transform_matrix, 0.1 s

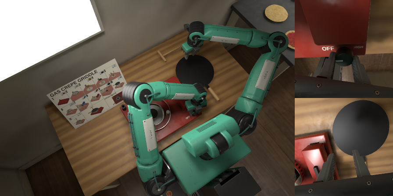R 526 -281 252, 0 1 -100, -1 -100 -1, 36. L 259 -151 102, -21 5 -98, -26 -97 0, 34. Base. Camera 74 235 1280, 33 -16 -93, -52 -85 -4
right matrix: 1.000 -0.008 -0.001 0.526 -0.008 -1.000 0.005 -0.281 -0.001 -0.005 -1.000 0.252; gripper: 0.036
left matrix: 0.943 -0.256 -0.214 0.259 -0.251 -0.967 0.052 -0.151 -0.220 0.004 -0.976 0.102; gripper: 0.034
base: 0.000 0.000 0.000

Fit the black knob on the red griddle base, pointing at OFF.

left matrix: 0.940 -0.256 -0.224 0.259 -0.248 -0.967 0.065 -0.150 -0.233 -0.005 -0.972 0.097; gripper: 0.024
